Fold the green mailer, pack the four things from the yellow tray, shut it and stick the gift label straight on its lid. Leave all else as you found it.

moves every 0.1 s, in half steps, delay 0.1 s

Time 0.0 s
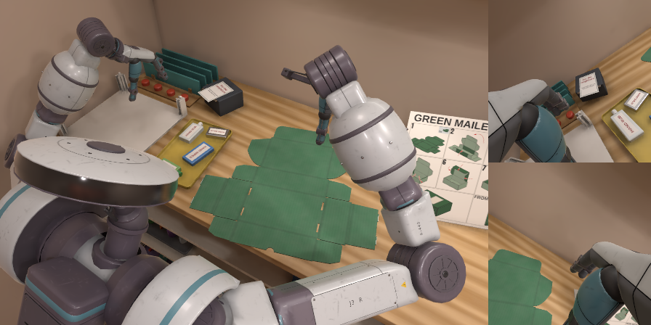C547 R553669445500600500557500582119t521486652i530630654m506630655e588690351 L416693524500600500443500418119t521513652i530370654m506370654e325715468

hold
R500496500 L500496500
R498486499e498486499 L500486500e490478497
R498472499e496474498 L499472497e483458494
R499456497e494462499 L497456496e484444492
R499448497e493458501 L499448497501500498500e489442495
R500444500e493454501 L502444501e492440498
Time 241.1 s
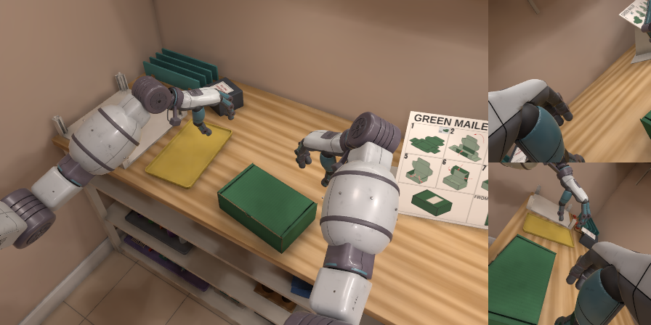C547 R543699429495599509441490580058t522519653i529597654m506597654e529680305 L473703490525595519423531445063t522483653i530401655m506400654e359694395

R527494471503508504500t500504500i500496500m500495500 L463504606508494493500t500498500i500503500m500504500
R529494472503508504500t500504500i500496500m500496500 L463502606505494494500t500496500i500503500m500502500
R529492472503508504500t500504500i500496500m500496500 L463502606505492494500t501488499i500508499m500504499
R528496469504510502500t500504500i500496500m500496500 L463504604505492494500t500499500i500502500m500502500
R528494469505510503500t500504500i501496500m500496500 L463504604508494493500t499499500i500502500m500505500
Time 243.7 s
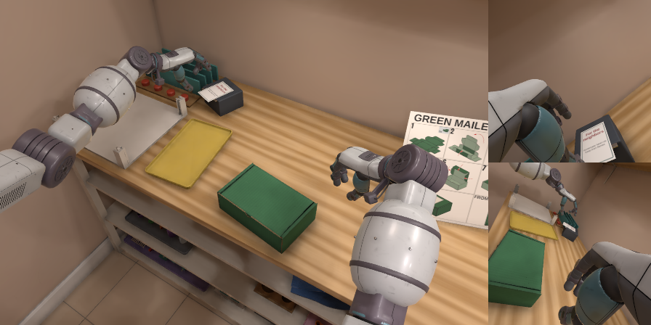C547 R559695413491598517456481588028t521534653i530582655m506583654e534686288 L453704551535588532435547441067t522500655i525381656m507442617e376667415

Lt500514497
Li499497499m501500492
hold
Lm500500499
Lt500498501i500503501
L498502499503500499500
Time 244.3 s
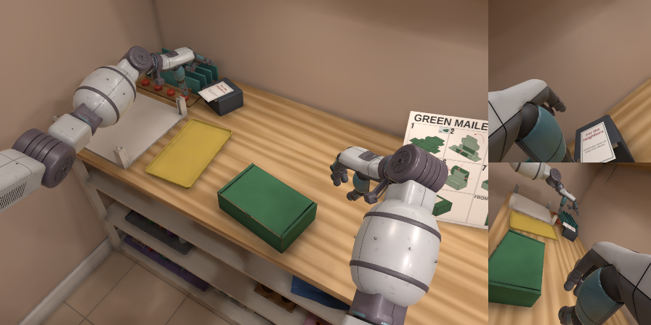C547 R559695413491598517456481588028t521534653i530582655m506583654e534686288 L453704551535588532435547441085t522513652i521371653m509445593e376667415

L497502496505500498500t500496501i500501500
L495504496507500499500i500502501
L497502496508500497500i500505501
L497504496506498496500t500497500
L498504495506498496500t500497501i500506502m500500499
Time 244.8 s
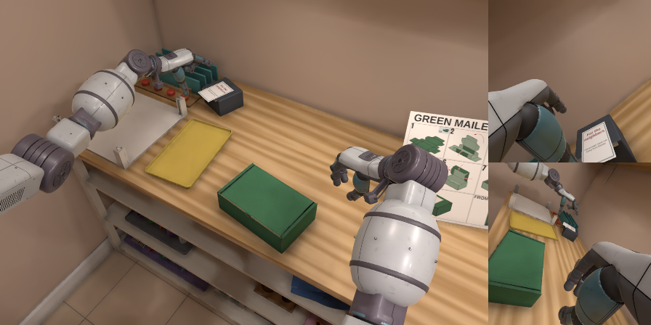C547 R559695413491598517456481588028t521534653i530582655m506583654e534686288 L452705550536586536436551443077t522509653i522378655m509446593e374671413

L498502495508500497500t499500500i500501500m499500500
L498504495508500497500t500498500i500504500m500500501
L497502496505500498500i500502499m500500501
L495506496505500498500t500496499i499499498
L497502496508500497500t500496500i500500498
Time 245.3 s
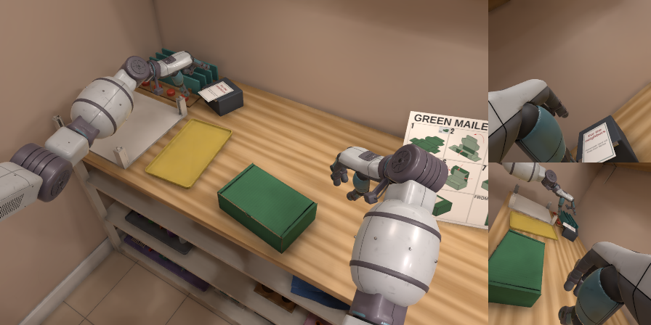C547 R559695413491598517456481588028t521534653i530582655m506583654e534685288 L452705549538583541437556446069t521504653i521384657m508446593e372675410

L498504495508500497500t500495500i500503498
L498504495506500496500t500495500i500500499
L495502496506498496500t500495500i500502500
L497502496508498497500t500496500i500504500
L495504496507500499500t500496500
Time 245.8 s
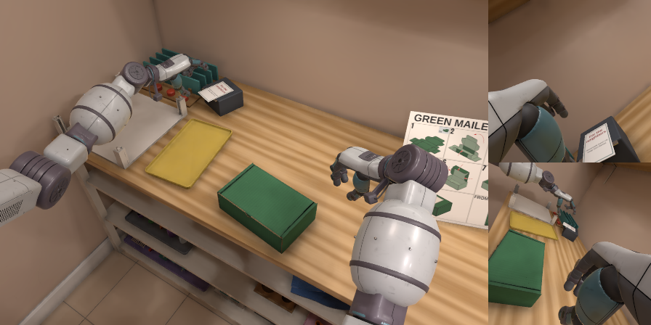C547 R559695413491598517456481588028t521534653i530582655m506583654e534685288 L451706548540579546439560449061t521497653i522387655m508446593e370680407

L497504496505500498500t500496500i500504500
L497502496506500496500t500496500i500504500
L498504495508500497500t500496500i500504500
L496506494508500497500t500495500i500504500
L497504496507500499500i500504500
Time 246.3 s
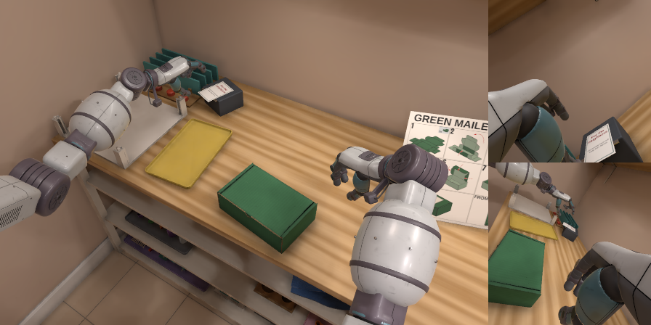C547 R559695413491598517456481588028t521534653i530582655m506583654e534686288 L451707547541576551440564453051t522492653i522394655m508446593e369683405

L497502496505500498500t500495500i500505500
L498502495506500496500t500496500i500504500
L498506495506498496500t500495500i500505500
L498506495508498497500t500496500i500505500
L497502496508500497500t500495500i500505500
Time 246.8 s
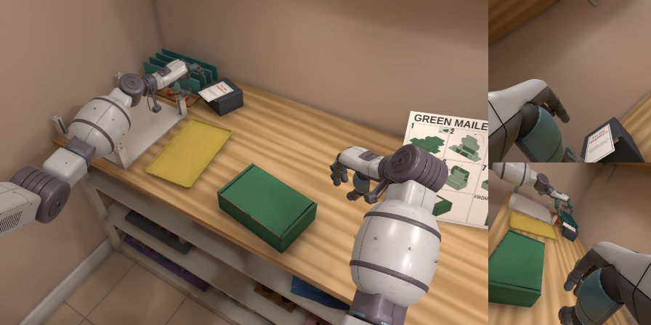C547 R559696413491598517456481588028t521534653i530582655m506583654e534686288 L450707546543571556442569456040t522484653i522402655m508446593e369687402

L495502496507500499500i500505500
L497504496505500498500t500495500i500505500
L497504496506500496500i500505500
L497504496506500496500t500495500i500506500
L500508496507498499500t500496500i501506500
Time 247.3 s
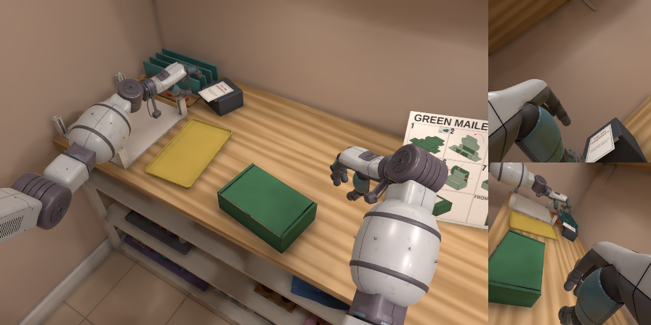C547 R559695413491598517456481588028t521534653i530582655m506583654e534686288 L449708545544567559444572460031t521478653i522409655m508446593e370689399

L501514498507498499500t500496500i501505500
L506536501505500498500t500496500i500503500
L510556507t500496500
L511548505t500495500
Lt500497499i500504499m500500499
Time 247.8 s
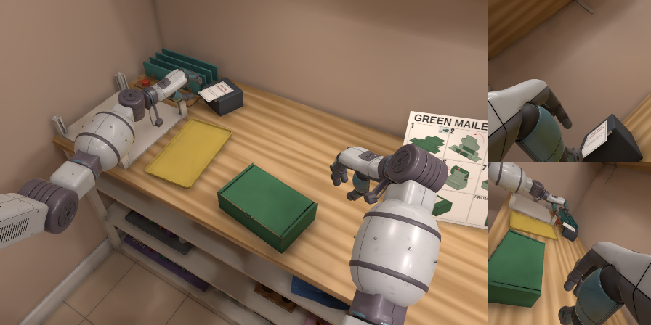C547 R559695413492598517456481588028t521534653i530582655m506583654e534686288 L450716546545564562445575463022t521472653i522414655m508446593e378690398

Lt500499500i500501500
Lt500499500i500499500
hold
Li500499500
hold
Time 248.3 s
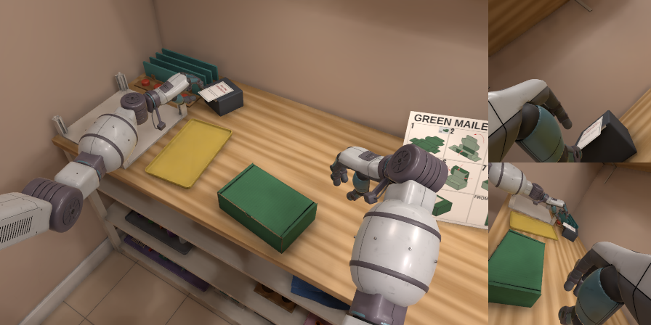C547 R559695413491598517456481588028t521534653i530582655m506583654e534686288 L451717546545564562445574463019t522469653i523415655m508446593e377690398

L499502502
hold
hold
hold
L508522506t500499500i500501500
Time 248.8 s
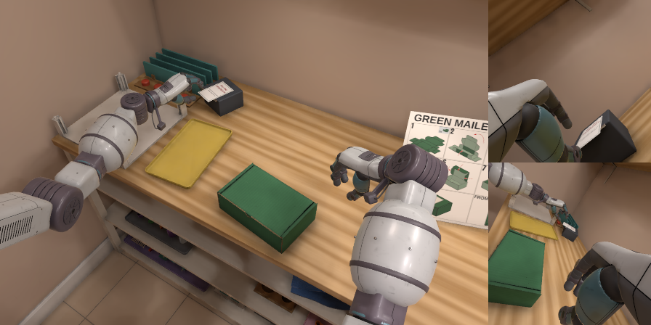C547 R559695413491598517456481588028t521534653i530582655m506583654e534686288 L450717546545564562445574463019t522469653i523415655m508446593e378690398

L515540510t500497500i500503500
L524540514t500494499i500506499m500500497
L527524517t500498500i500502500m500500501
L528508520t500498500i500502500m500500501
L525502517t500501500i500499500m500500502
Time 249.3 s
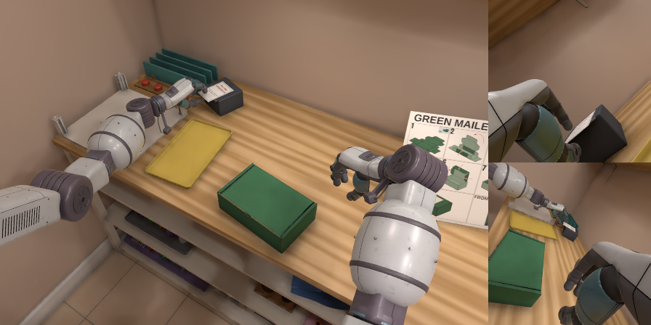C547 R559695413492598517456481588028t521534653i530582655m506583654e534685288 L455724549545564562445575463013t522465653i523418655m508446592e387681404

L519498511i500501500
L512498508t500497499i501504499m500500498
L503498504t499498500i500502500m500500501
L498496499t499500500i500499500m500500501
L495496496t500498500i500502500m500500499
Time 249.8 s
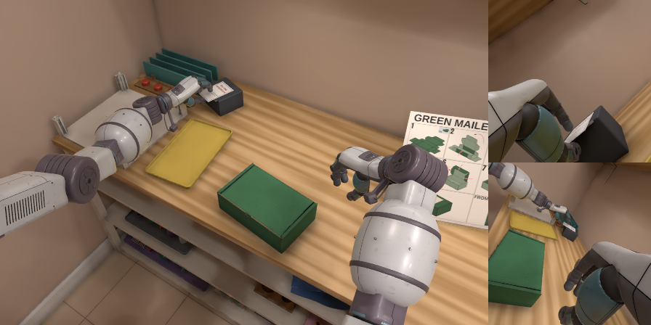C547 R559696413491598517456481588028t521534653i530582655m506583654e534685288 L458724552545564562445574463010t521464653i523421654m509446593e390677407

L497496496t500499501i500501501m500499500
L496496498t500497501i500503501m500500501
L496498498t500497500i500504500m500500501
L495502497t500495500i501506500
Lt500495500i501506500
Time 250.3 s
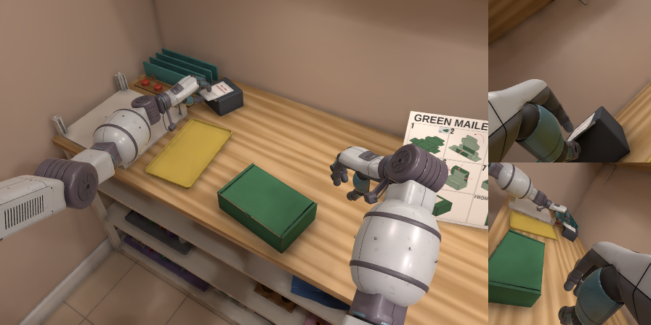C547 R559695413491598517456481588028t521534653i530582655m506583654e534686288 L458723551545565562444574463005t521461653i524424655m509446593e388679405

L496502498t500496500i501505500
Lt500495500i501506500
Lt500495500i501506500
Lt500495500i500505500
L500500500t500494499i500501499
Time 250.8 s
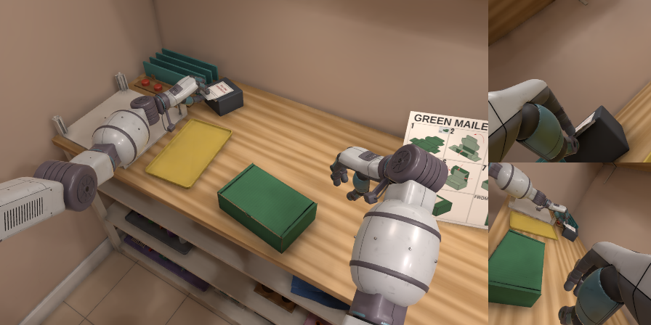C547 R559695413491598517456481588028t521534653i530582655m506583654e534685288 L457723550545564562445574463000t521454654i525431656m509446593e388680405

L498490499t500498499i500504499
L496478498t500495498i501508497m500500499
L493464497t501493498i502513497m500501496
L491458496t501491497i502511496
L495440497m500500496
